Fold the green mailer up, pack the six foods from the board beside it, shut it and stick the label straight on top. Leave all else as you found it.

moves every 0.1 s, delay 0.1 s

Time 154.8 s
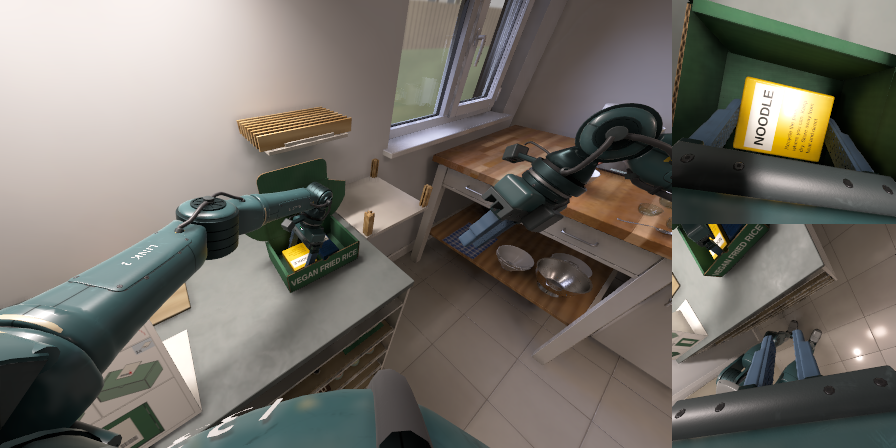C539 R559573326459591510589536528022e624540261 L471637370469593479444500583094e449562322 E512540

hold
L499500500
hold
hold
L500500500500500500510
L500500500500500500509
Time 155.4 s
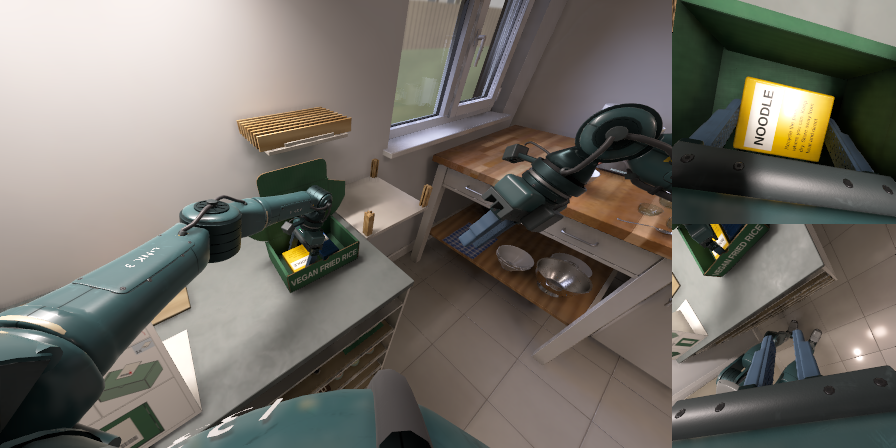C539 R559573326459591510589537528022e624540261 L471638370469593479445500583095e449562321 E512540

hold
hold
L500494500
L500485500
L499470500
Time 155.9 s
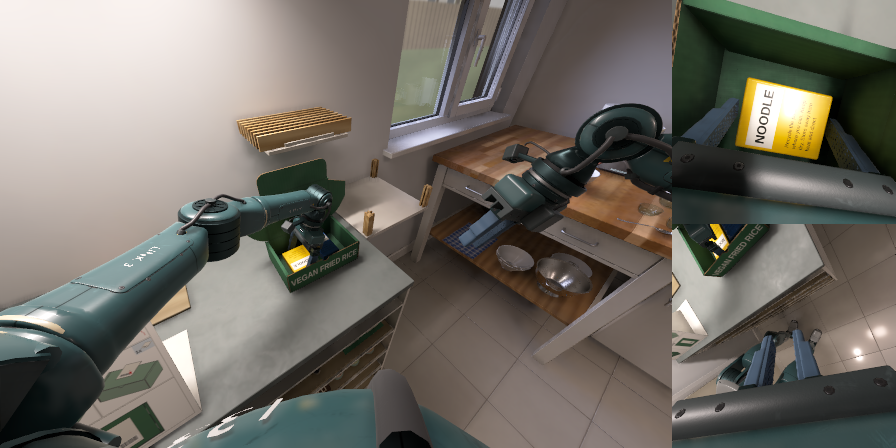C539 R559573326459591510589537528022e624540261 L471637370469593479445500583103e449562322 E512540

L499457499
L496451492
L490455478
L480464469501499499500
L469472466503498497500
